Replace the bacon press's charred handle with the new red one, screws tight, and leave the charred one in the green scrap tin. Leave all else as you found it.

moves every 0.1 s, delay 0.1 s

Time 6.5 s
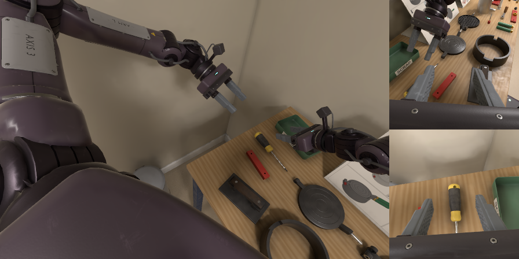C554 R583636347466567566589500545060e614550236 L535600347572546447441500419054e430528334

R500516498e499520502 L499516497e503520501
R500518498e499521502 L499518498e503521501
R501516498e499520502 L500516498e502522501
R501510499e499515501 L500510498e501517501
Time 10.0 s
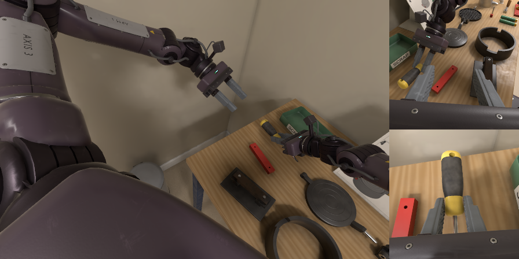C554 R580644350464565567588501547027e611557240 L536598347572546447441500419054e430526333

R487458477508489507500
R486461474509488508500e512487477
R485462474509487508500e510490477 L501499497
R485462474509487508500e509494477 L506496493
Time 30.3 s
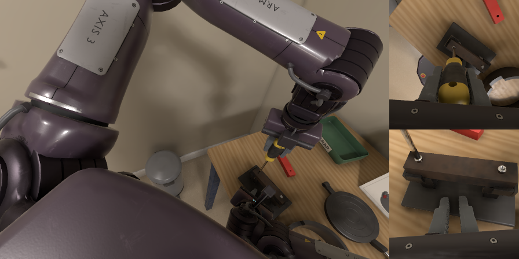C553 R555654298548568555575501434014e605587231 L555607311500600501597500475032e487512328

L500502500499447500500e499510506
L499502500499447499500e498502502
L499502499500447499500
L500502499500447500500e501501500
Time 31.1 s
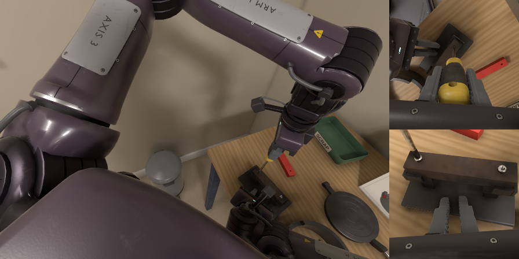C553 R555654298548568555575501434014e605587231 L555607311500600500533500594032e487514329

L500502499500447499500e500502501
L500502500500451499500
L500502500499469500500
L500502500499488500500
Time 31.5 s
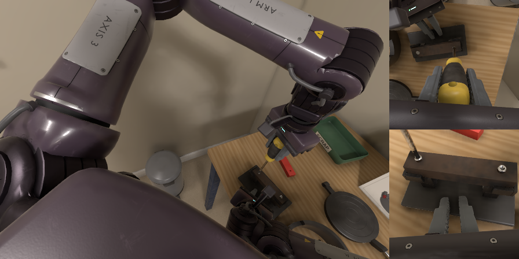C553 R555654298548568555575501434014e605587231 L555607311500600500453499588032e487516330

hold
hold
L499498499500504499500
L499495499500511500500e498493497
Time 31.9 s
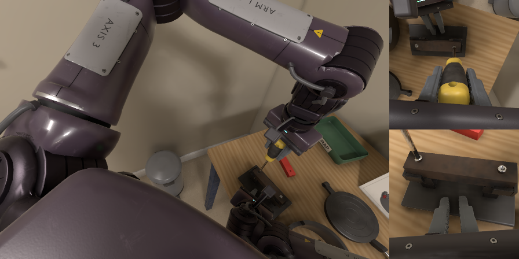C553 R555654298548568555575501434014e605587231 L555607311500600500449500586032e487516330

L499495500500528500500e499489494
L499497500500545500500e500488493
L500499500500553500500
L500499500500554500500
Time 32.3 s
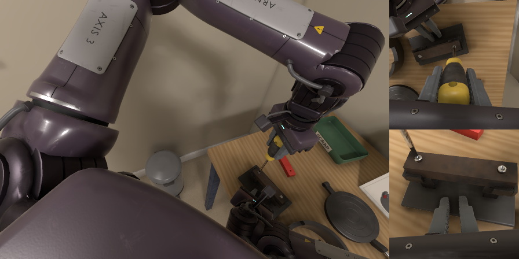C553 R555654298548568555575501434014e605587231 L554605311500600500498500600032e486511328

L500500500500554500500e502487491
L500500500500554500500
L500499500500554500500
L500499500500555500500e502487489
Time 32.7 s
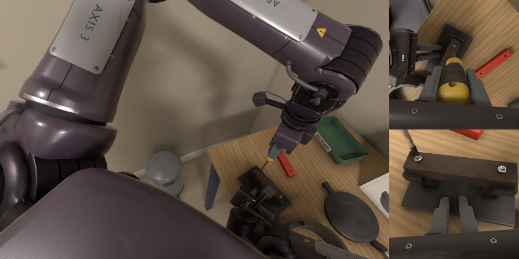C553 R555654298548569555575501434014e605587231 L555605311500600500564500577032e486507325

L500499500500555500500
L500500500501554500500
L500500500500554500500e503488487
L500500500500554500500
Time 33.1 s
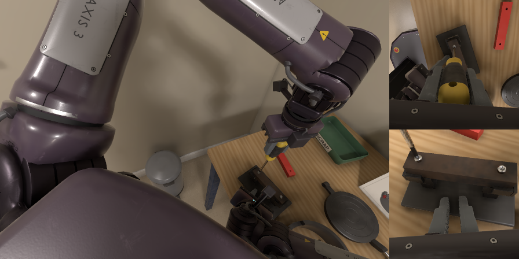C553 R555654298548568555575501434014e605587231 L555605311500600500600500504032e487501320

L500499500500554500500
L500499499500554500500
L500499499500555500500e502494492
L500500500500555500500e501498497
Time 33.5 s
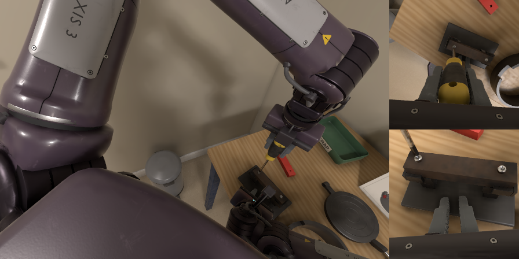C553 R555654298548568555575501434014e605587231 L555605311500600500571500429032e488496314

L500500500500554500500e501499498
L500499500500554500500e501500500
L500499499500554500500e501499499
L500500499500554500500e501500499
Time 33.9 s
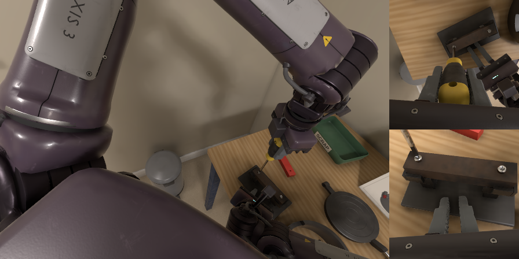C553 R555654298548569555575501434014e605587231 L555605311500600500495500400032e488495313

L499500499500555500500e500502502
L499500499500552500500
L499503500500540500500e502503502
L499506500500522501500
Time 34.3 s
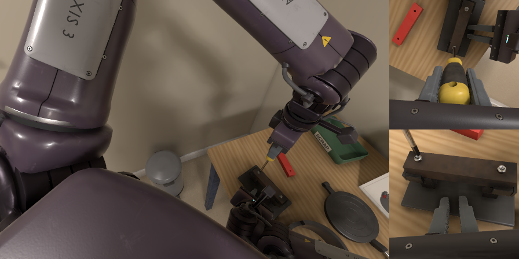C553 R555654298548568555575501434014e605587231 L555605311500600500424500435032e488495312

L499504500500490500500
L500502500500462500500
L500501500499449500500
L499501500499447499500
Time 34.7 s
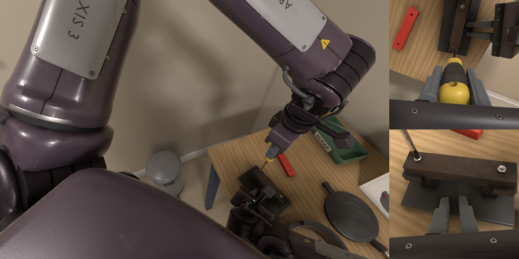C553 R555654298548568555575501434014e605587231 L555607311499600501437500422032e489499317

L499501500499447499500
L499501500499447499500
L500501500500447500500
L500501499500447500500
